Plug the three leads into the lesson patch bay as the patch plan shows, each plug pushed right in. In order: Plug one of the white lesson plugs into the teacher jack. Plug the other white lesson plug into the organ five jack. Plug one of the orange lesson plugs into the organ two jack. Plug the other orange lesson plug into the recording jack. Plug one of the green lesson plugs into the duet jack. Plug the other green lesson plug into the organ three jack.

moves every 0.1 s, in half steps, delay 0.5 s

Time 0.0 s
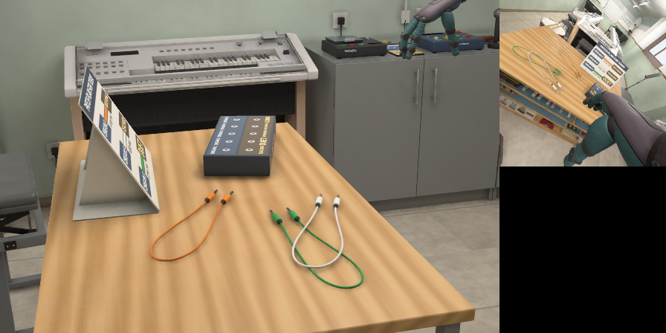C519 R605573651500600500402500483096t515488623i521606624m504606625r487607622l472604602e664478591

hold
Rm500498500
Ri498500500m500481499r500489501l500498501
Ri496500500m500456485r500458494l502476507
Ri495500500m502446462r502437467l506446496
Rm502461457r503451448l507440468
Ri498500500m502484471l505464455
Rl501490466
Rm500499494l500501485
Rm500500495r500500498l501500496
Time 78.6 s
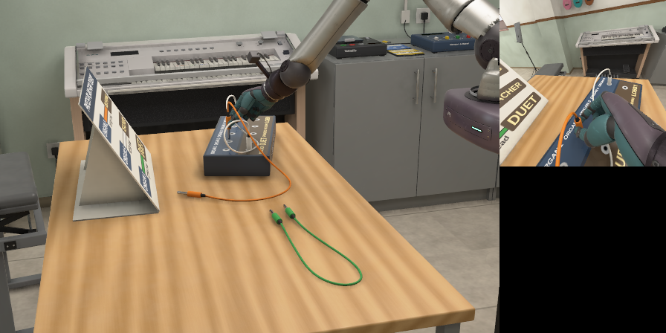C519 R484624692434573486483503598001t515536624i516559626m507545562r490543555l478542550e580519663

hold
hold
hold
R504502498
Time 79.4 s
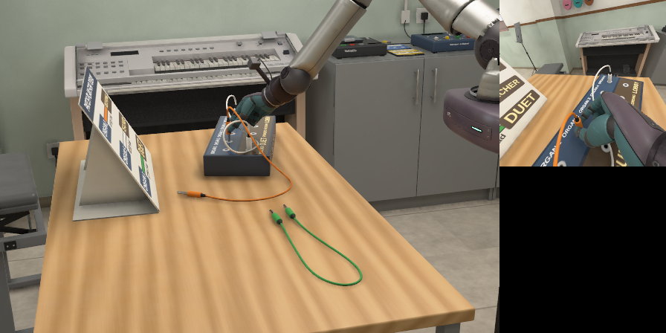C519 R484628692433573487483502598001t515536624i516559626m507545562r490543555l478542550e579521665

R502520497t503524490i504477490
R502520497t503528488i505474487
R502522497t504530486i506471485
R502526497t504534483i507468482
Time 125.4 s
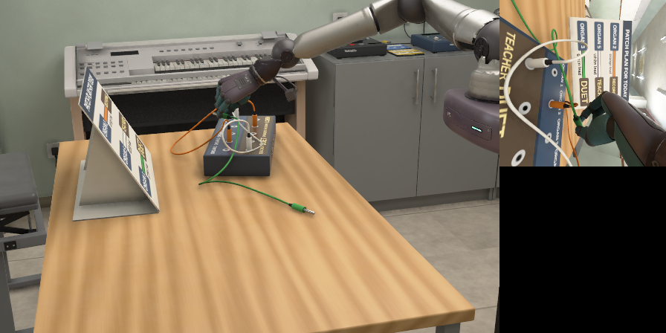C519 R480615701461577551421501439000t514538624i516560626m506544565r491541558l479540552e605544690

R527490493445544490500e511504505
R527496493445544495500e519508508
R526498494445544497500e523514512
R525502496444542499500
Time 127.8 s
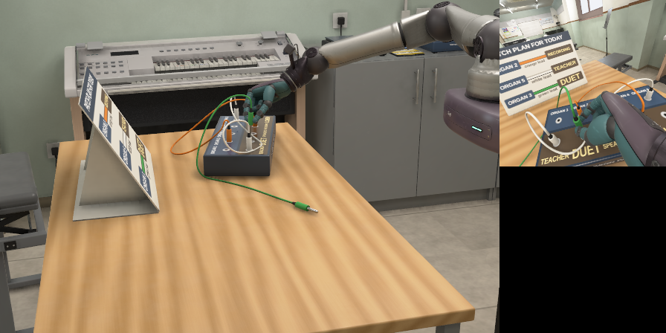C519 R499623692466568436413503550000t515537625i517559626m506545562r490543556l478542551e625563696

R501500498500502497500
R501504498499502494500
R501506498499500492500
R501506498499500492500
R503504500t505519493
R503506500
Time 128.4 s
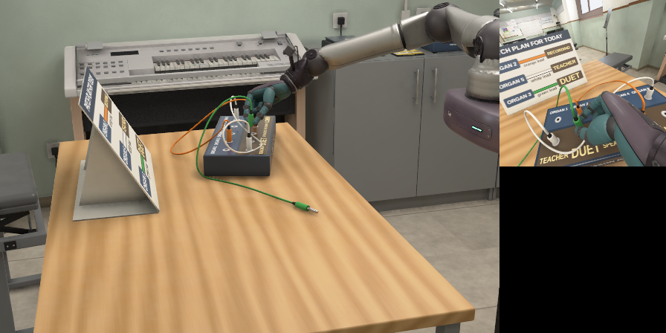C519 R499623692466569436413503550000t515537625i517559626m506545562r490543556l478542551e624563696

R503506500
R501506498
R501506498
R501506498
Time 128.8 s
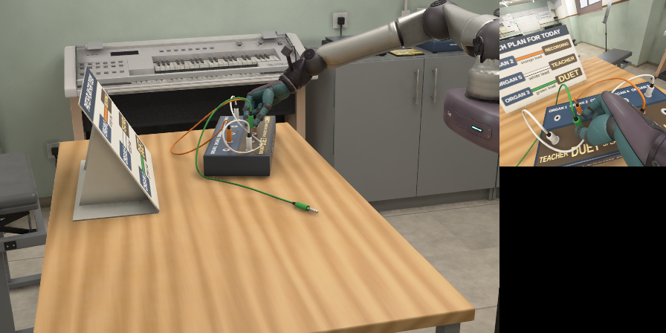C519 R499625692469570435414508550000t515537625i517559626m506545562r490543556l478542551e622561696

R501506498t501519493
R501506498
R501506498
R502510497t501521492i502480492
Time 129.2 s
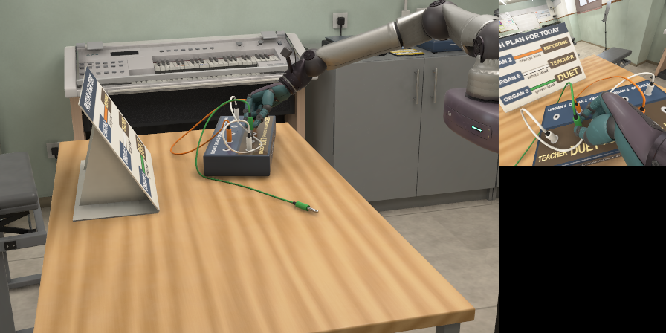C519 R499626692469570435414508550000t517537625i517559626m506545562r490543556l478542551e622561696

R501498498t501524490i502477490
Ri503476490
hold
Rt507522491i496476489
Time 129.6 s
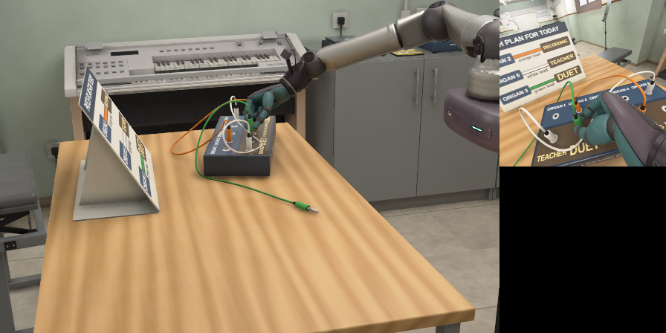C519 R499627692469570435414508550000t517537625i517559626m506545562r490543556l478542551e622562696

Rt512522491
Ri503477490
Rt512527489i503473488
Rt511526489
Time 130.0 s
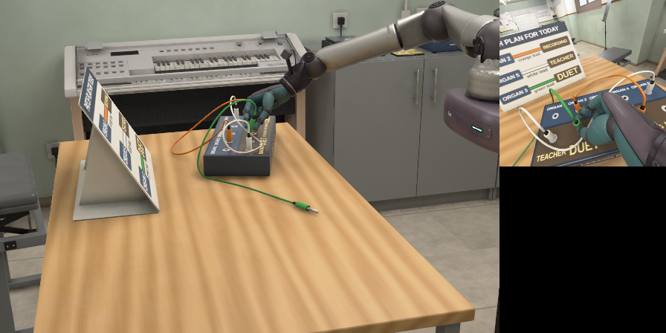C519 R499627692469570435414508550000t509539623i518559626m506545562r490543556l478542551e622562696

Rt510520493i500480492
Rt511524490i503477490
Rt507525490i504476490
Rt504523491i504478491
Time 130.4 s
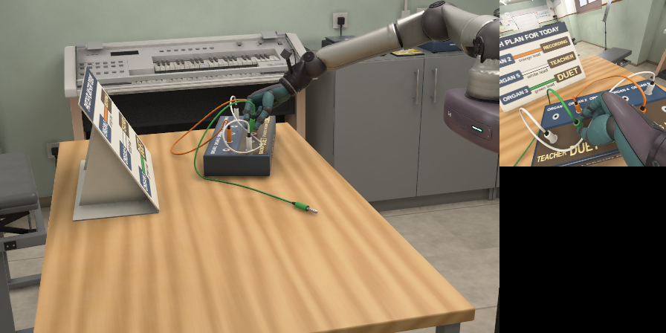C519 R499627692469570435414508550000t512538624i519559626m506545562r490543556l478542551e622562696

Rt500519493i503482493
Rt498518493
hold
Rt497515494i503483494
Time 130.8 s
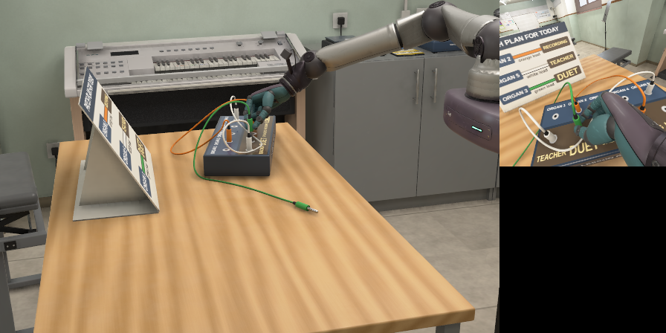C519 R499627692469570435414508550000t519538625i516559626m506545562r490543556l478542551e622562696

R502498497t497514495i503485495
Rt497513495i502486495
Rt498512496i502487496
R501496498
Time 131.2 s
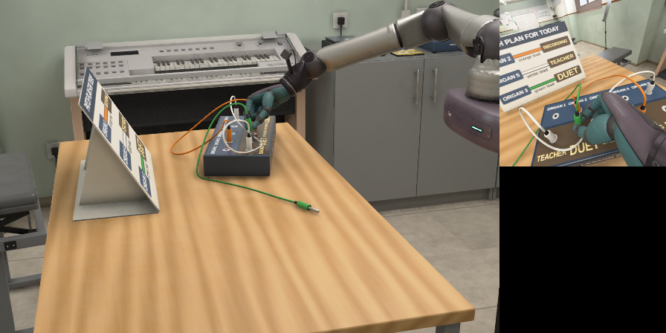C519 R499627692469570435414508550000t520538625i515560626m506545562r490543556l478542551e622562696

Rt498511496i502488496
R501494498
R501492498t499510497
R501490498
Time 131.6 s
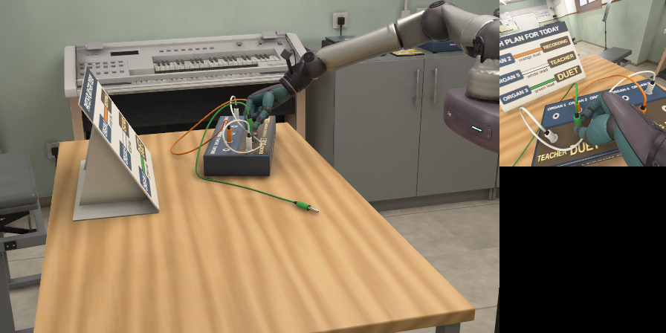C519 R499627692469570435414508550000t517537625i515560626m506545562r490543556l478542551e622562696

hold
Ri502489497
hold
hold
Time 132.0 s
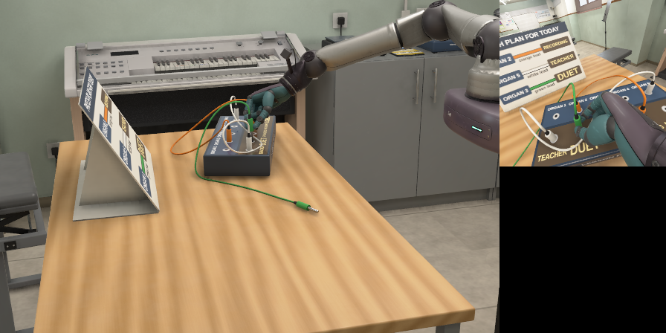C519 R499626692469570435414508550001t515537625i516560626m506545562r490543556l478542551e622561696

hold
hold
R501498498503500502500
R501498498506498505500
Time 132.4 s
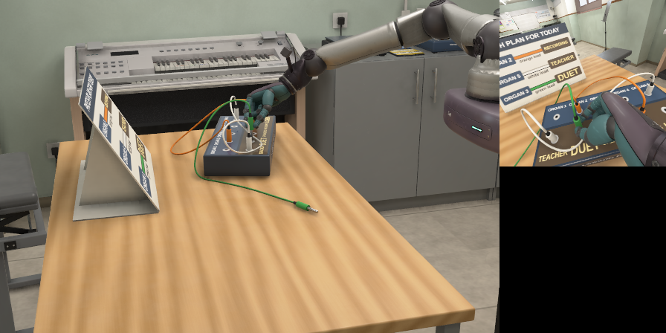C519 R499625692469570435414508550001t514537625i516560626m506545562r490543556l478542551e622561696

R501496498508498506500
R503498500
R504500498503500502500
R503502500
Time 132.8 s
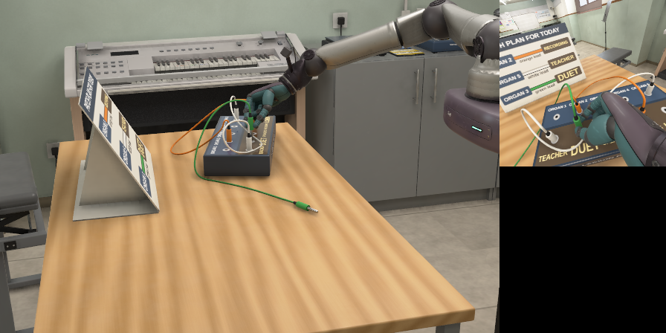C519 R499625692469570436414508550001t514537625i516560626m506545562r490543556l478542551e622561696

R501504498
R501504498
R501504498
R501506498
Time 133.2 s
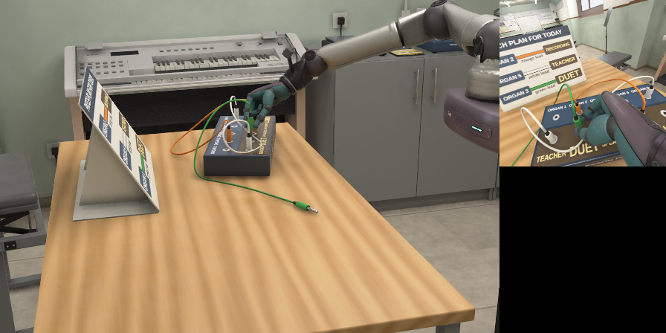C519 R499625692467571438413504550001t514537625i516560626m506545562r490543556l478542551e623561696

R501506498
R501508498
R501508498
R501506498
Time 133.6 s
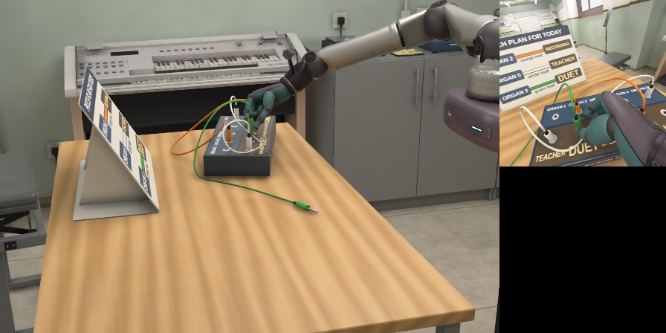C519 R499626692467571438413503550001t514537625i516560626m506545562r490543556l478542551e623562696

hold
hold
hold
R501502498t501514495i502486495m500500501
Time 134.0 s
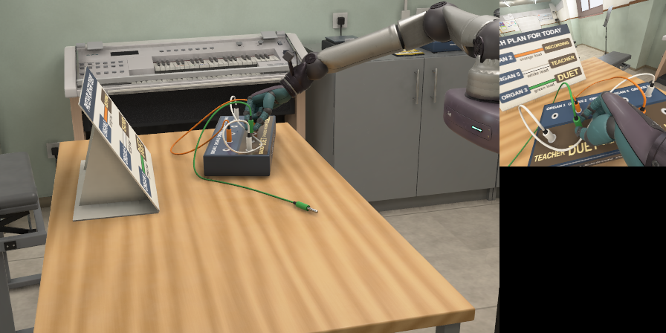C519 R499628692467571438413504550001t514537625i516560626m506545562r490543556l478542551e623563696

R501506498t501515495i502485495
R501510498
R502512497
R502514497t501518493i503482493
R502516497t501521492i503479492
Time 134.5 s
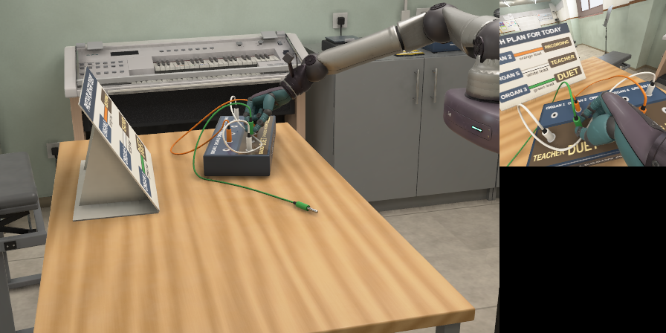C519 R499628692467571438413503550001t514537625i516560626m506545562r490543556l478542551e623563696

R501514498t502523491i504477490
Rt503525489i505474488
Rt503528488i506472487
Rt503530486i506471486
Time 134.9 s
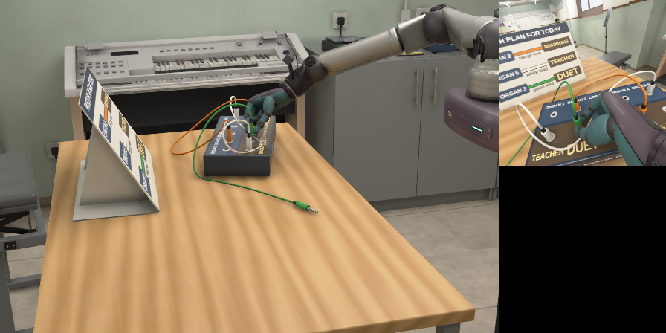C519 R499630692467571438413503550000t514537624i516559626m506545563r490543556l478542551e623564696

hold
Rt502523491i504478491
R502500497t500508498i501492498
R501496498502500501500t500499500i500501500
R501490496506500499500t500497500i499503500
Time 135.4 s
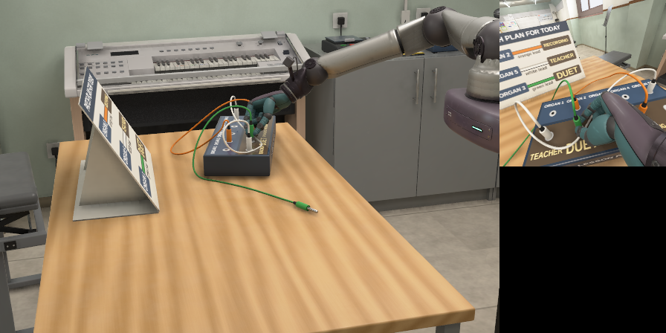C519 R499631692467571438413503550000t514537624i516558626m506545563r490543556l478542551e623565696

R499482494511500498500t500495499i499504499
R497474493516500495500t500492499i499506499m500498503r500498504l500499504
R496468492520500492500t500494500i499503500m500498505r500499503l500499503
R495466489528500488500t501497500i500501500m500499507r500498506l501498506
R495466489533500485500r500499504l500500503
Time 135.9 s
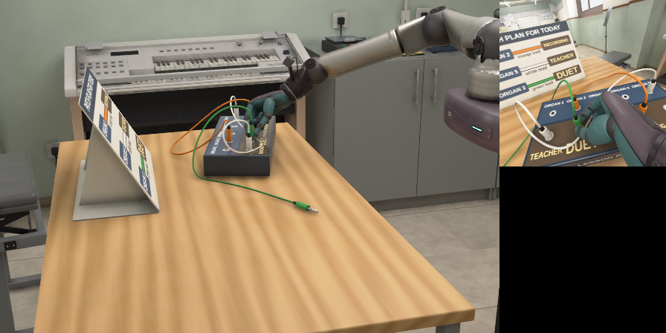C519 R499631692467571438413503550002t514536625i516561626m506545563r490543556l478542551e623565696

R497470490531500485500l500500503
R499478494524500488500m500500502r500500502l500500502
R501486498m500500502r500500502
Rm500500502r500500502
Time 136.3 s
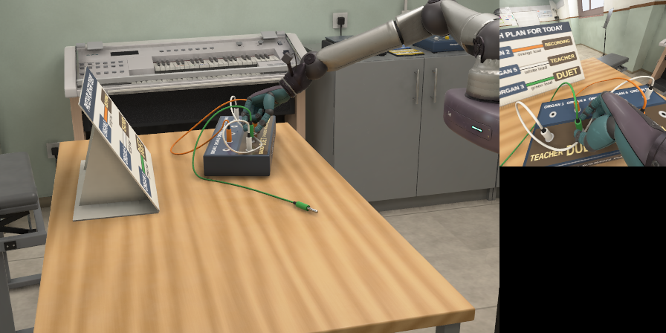C519 R498627692469578446413501550011t514528624i515566626m506543567r490541559l478540554e619552695

Rm500500502r500500502l501500501
Rm500501502
Rl500499501
hold
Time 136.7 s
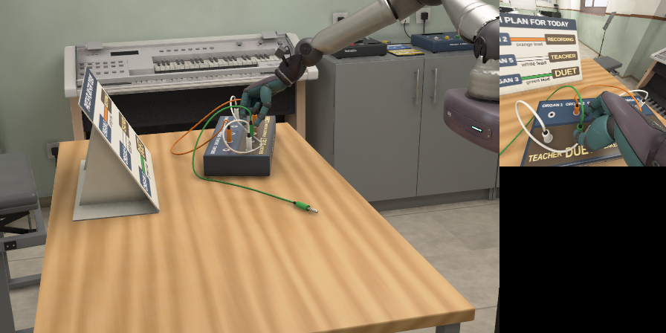C519 R498623691476588460414500550010t515529624i515565626m507543571r490540563l478540558e612536690

hold
R502502497501500498500t500504500i500495500
Rl501500500
R502502497i501494500
Rt500503500i501494500
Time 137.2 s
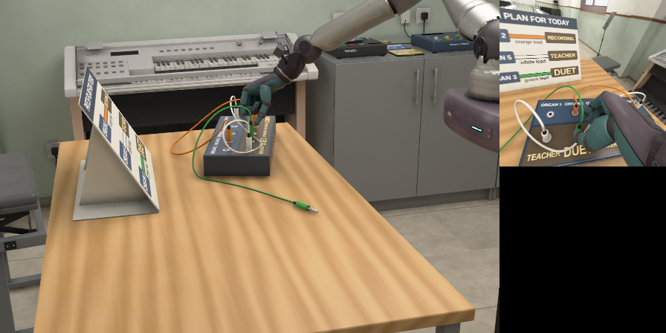C519 R498623691477589461414500550011t515529624i515565625m507544574r490540566l478539560e612535689

R503500500i501494500
R501502498t500503501i501494500
Rt499503501i500495500
R501506498t500504500i500500499
R502510497i500495499
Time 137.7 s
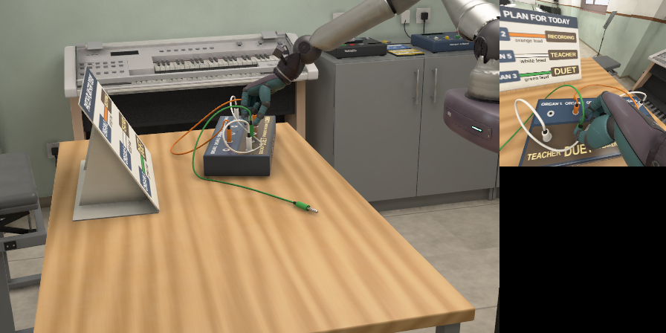C519 R498623691478589461414500550003t515533624i516558626m507544574r490540566l479539560e611535689

R502516497t501509497i502490497m500500498r500500499l500500498
R502520497t501513495i503484494m500500497r500500497l500500497
R504526498t501515494i503484493m500500497l501500497
R505530496t500519494i502483493m500500497r500500497l501501497
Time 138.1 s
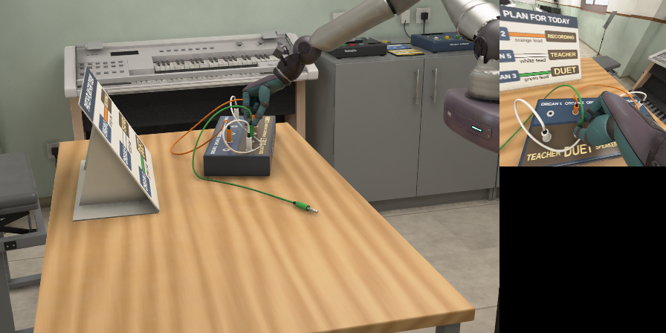C519 R498623691477589461414500550000t515535625i516555626m507544574r490540566l479539560e611535689

R505534496m500500497r500500497
R504532495m500500497r500500497l500500498
R502526497m500500497r500500497l500500498
R504524495
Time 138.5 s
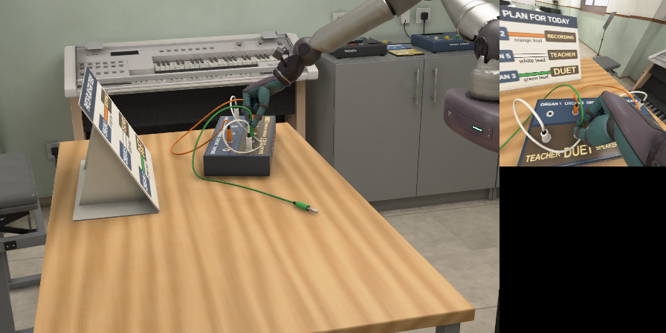C519 R498624691476589461414499550000t517534625i518551626m507544571r490540563l479539557e611536689

Rm500500497r500501497l500501498
hold
Rm500500497l500501498
Rm500501498r499501499
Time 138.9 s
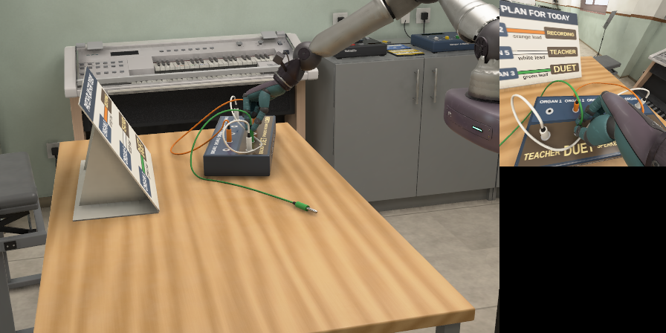C519 R498627691477589461414499550000t516537625i520553626m507544568r490540560l479540554e610538690

hold
R502516497t500510496i499488495m500500502r500500501l500500501
R502510497t499499499i497502499m500499507r500499504l500499503
R502504497t498491500i496513499m500499509r500499508l501498507
R504500495t499490500i497515499l500499504
R502496497t499490500i497515499m500500505l500500502
R503490500t500496500i498506500r500500502l500500502
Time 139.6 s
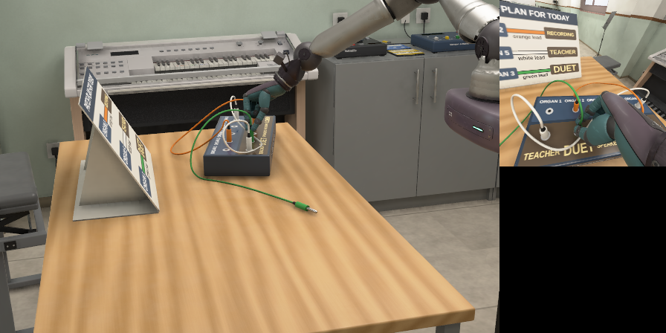C519 R498627691477589461414499550000t517537624i520553626m507545564r490541557l478541551e610538690

R509484511i499500500r500500502e517506507
R517476525
R524454535500500497500t500501500i500498500l501500501
R527434532497502493500
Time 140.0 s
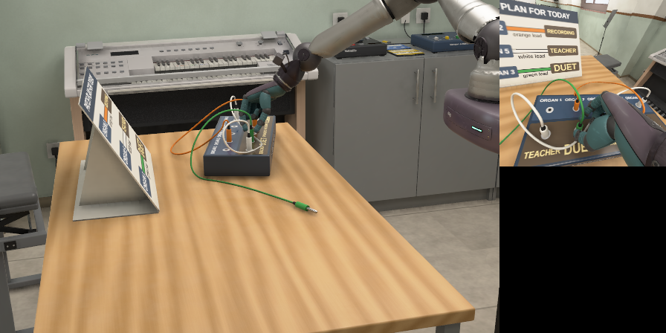C519 R498628691478589461414500550014t515527624i516567625m507543573r490540564l478539557e610537690

R527418507490506476500
R524416478483512458500
R518432448479520448500
R515452432477526444500
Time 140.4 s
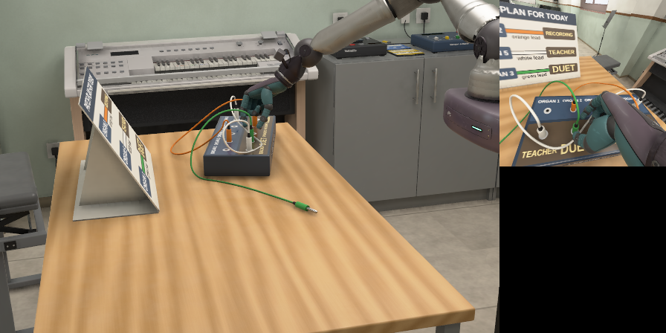C519 R500624694478589461414501550015t515526624i515568625m507543574r490540566l479539559e614537691

R515472422478530442500e429444441
R515484417479532443500
R517492416484536444500
R518498414485538445500
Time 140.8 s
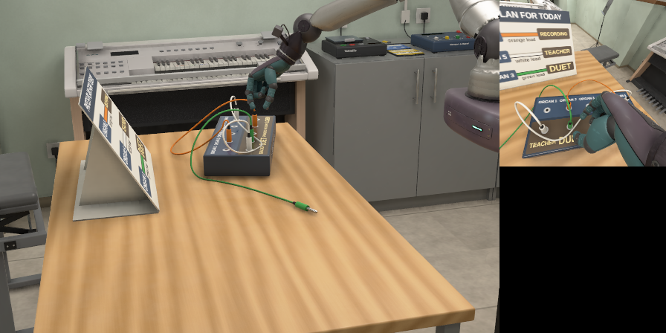C519 R505611693493589455419521555014t515526624i515568625m507543574r490540566l479539559e611524685

R517502411488540445500
R518506410490540446500e432498454
R521510406495540445500e434504455
R521514406498540444500
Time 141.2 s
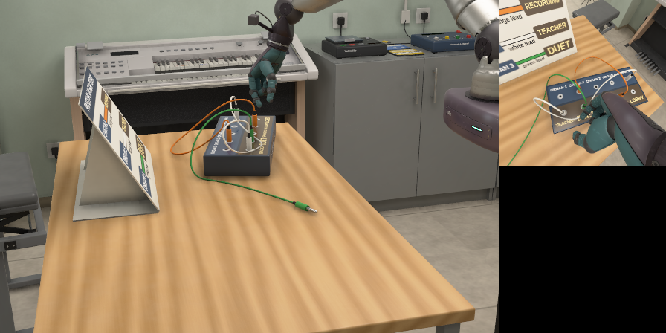C519 R508607679512581443443553563014t515526624i515568625m507543574r490540566l479539559e599515675

R524520406503540445500
R525524404505540445500
R526530403510538445500
R526536400515536445500e427538447
